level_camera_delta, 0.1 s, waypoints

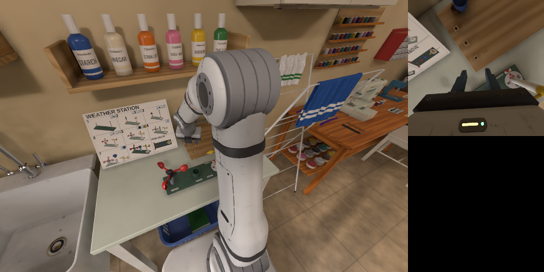R -66 519 563, 3 92 39, 100 0 -8, 42. Base. Camera 660, 0 65 76, 100 0 0

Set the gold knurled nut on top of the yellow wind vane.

R540518582502504500500 B500500499
